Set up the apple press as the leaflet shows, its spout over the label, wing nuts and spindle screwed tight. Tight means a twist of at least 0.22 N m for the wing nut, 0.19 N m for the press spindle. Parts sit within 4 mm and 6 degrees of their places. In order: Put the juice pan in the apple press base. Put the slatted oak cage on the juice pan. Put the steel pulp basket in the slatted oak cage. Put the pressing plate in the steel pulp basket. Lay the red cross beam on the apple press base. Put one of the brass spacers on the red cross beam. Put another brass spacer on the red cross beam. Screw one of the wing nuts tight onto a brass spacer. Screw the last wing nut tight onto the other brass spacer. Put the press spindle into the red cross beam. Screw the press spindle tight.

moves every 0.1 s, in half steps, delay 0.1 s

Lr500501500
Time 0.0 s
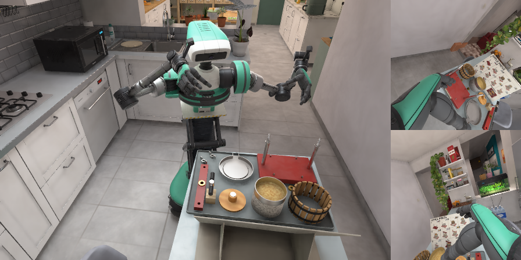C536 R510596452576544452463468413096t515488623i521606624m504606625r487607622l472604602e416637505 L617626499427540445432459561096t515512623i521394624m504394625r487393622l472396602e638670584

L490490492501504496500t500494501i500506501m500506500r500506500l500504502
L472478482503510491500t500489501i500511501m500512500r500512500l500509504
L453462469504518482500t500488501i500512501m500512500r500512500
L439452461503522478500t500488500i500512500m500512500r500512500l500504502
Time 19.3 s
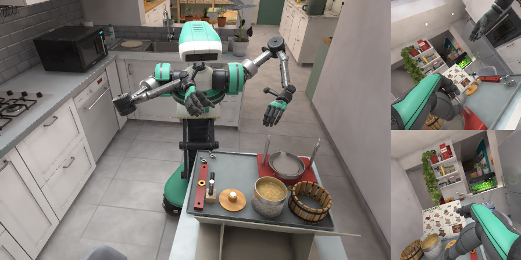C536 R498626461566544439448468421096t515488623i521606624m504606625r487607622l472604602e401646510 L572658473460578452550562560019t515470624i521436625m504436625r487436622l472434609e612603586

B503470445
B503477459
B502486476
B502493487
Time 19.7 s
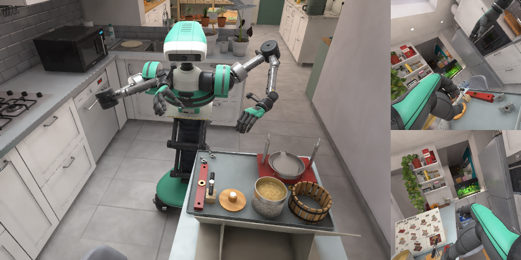C536 R474625462559544432439468427096t515488623i521606624m504606625r487607622l472604602e384646522 L549657465455578457557562553019t515470624i521436625m504436625r487436622l472434609e603603572

B504491482
B508483466
B512474451
B515469441
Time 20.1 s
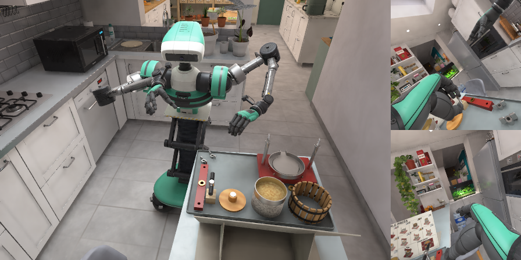C536 R458625463551544426432468434096t515488623i521606624m504606625r487607622l472604602e372646530 L533658458450578461561563547019t515470624i521436625m504436625r487436622l472434609e594603560

B515466436
B514467437
B512472445
B510480459
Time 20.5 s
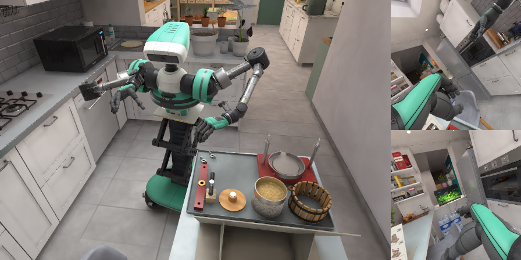C536 R424626466539544419422469445096t515488623i521606624m504606625r487607622l472604602e351646549 L497657450445578470569562537019t515470624i521436625m504436625r487436622l472434609e575603538

B506488476
hold
hold
hold
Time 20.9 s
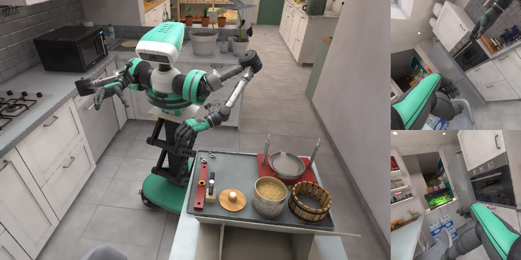C536 R414626469534544417419468450096t515488623i521606624m504606625r487607622l472604602e346646554 L486657448444578473571562533019t515470624i521436625m504436625r487436622l472434609e570603533

hold
hold
hold
hold
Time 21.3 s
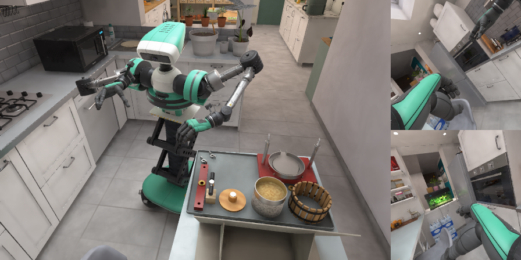C536 R414626469534544417419468450096t515488623i521606624m504606625r487607622l472604602e347646554 L486657448444578473571562533019t515470624i521436625m504436625r487436622l472434609e570603534

hold
hold
L505498491500496500500
L517494470503486499500
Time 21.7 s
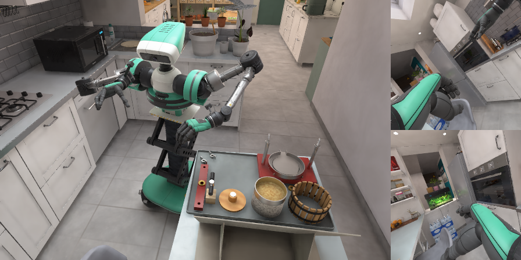C536 R414625469534544417419468450096t515488623i521606624m504606625r487607622l472604602e347646554 L487657448444578472570563534019t515470624i521436625m504436625r487436622l472434609e570603533

L538486439504472499500
L562476409506458500500
L587464386508444503500
L616452368511430506500
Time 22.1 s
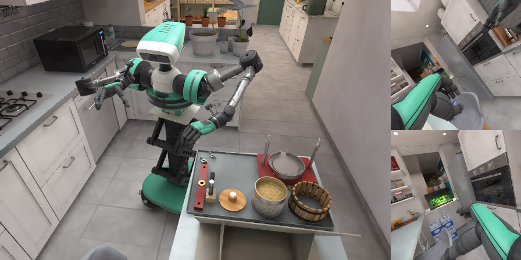C536 R414625469534544417419468450096t515488623i521606624m504606625r487607622l472604602e347646554 L496654433451579464561561551019t515470624i521436625m504436625r487436622l472434609e569602532

L644436361511416512500
L670418365508408520500
L692404381506400527500
L707392405503396535500
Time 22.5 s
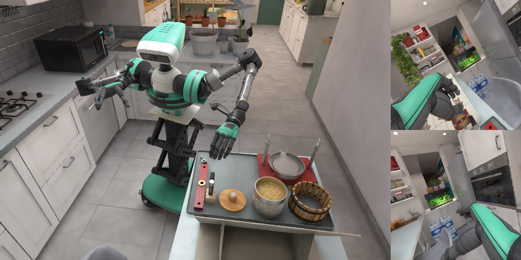C536 R414625469534544417419468450096t515488623i521606624m504606625r487607622l472604602e347646554 L528639404470578446513560579019t515470624i521436625m504436625r487436622l472434609e566598529

L714386435499394542500e495498484
L711386468494396549500e495498484
L699394499492398554500
L677406526489404558500
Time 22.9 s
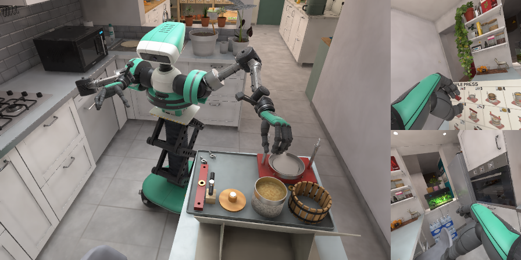C536 R414625469534544417419468450096t515488623i521606624m504606625r487607622l472604602e347646554 L577613392494571430432548555019t515470624i521436625m504436625r487436622l472434609e564597526

L649420546487410557500
L622434558487418557500
L595450564487430552500
L572466562488440547500
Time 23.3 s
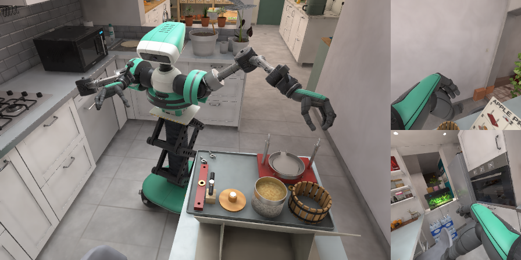C536 R414625469534544417419468450096t515488623i521606624m504606625r487607622l472604602e347646554 L604600403508565424401514502019t515470624i521436625m504436625r487436622l472434609e562595522

L551476555490450541500
L533484545493462533500
L520488534496472524500
L510494520499484515500
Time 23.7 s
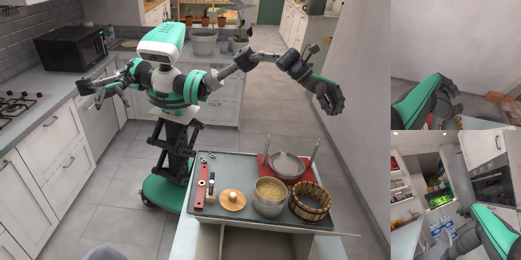C536 R414625469534544417419468450096t515488623i521606624m504606625r487607622l472604602e347646554 L612596413514563424404488473019t515470624i521436625m504436625r487436622l472434609e560594520

L504498508
L502500501500498500500
hold
hold
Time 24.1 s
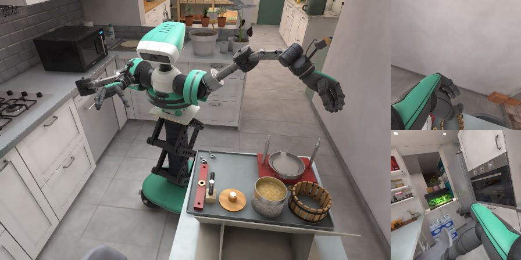C536 R414625469534544417419468450096t515488623i521606624m504606625r487607622l472604602e347646554 L613596413514564424406486470019t515470624i521436625m504436625r487436622l472434609e560594519

hold
hold
L499498502
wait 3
L504522495500504500500t500506500i500494500m500494500r500494500l500494500
L509548486500508500500t500507500i500493500m500493500r500493500l500493500
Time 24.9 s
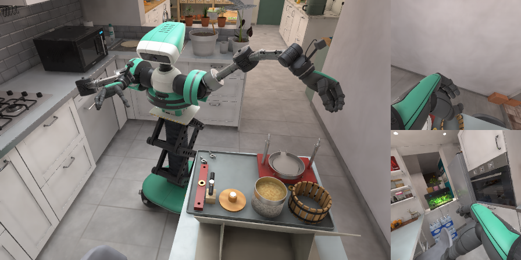C536 R414625469534544417419468450096t515488623i521606624m504606625r487607622l472604602e347646554 L613597413514564424405487471022t515472624i521435625m504435625r487434622l472432609e561594520

L517574480500512500500
L521588475500516500500
L522596474499518502500
L522596474500516500500
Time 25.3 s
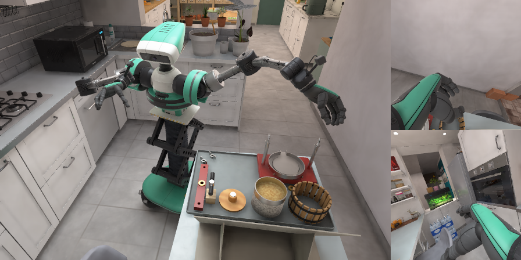C536 R414625469534544417419468450096t515488623i521606624m504606625r487607622l472604602e347646554 L616612409507564423403486480033t515477624i521429625m504429625r487429622l472427609e567602521

L519596475500516500500e522538497
L519596475500516500500e519538494
L522596474500516500500e518542489
L522596474500516500500e516544484
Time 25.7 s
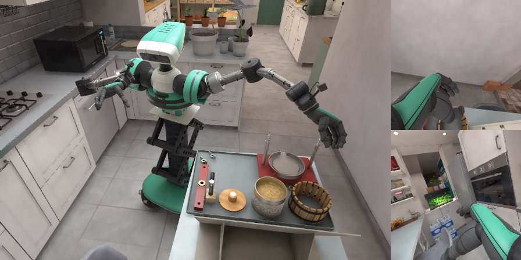C536 R414625469534544417419468450096t515488623i521606624m504606625r487607622l472604602e347646554 L621632404498564423401486491033t515477624i521429625m504429625r487429622l472427609e572611520

L522598474500516500500
L521598475500516500500
L519596475500516500500
L518594477500516500500
